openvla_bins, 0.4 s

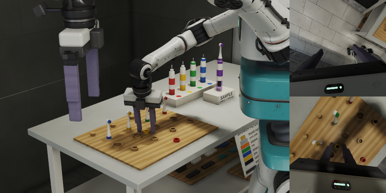R 6 119 1765, 8 81 58, 96 8 -25, 40. L -127 12 1027, 2 93 36, 17 -36 92, 128. Base. Camera 769, -2 -93 -36

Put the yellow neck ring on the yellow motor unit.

128 128 128 128 128 128 0 128 128 128 128 128 128 255 128 128 128
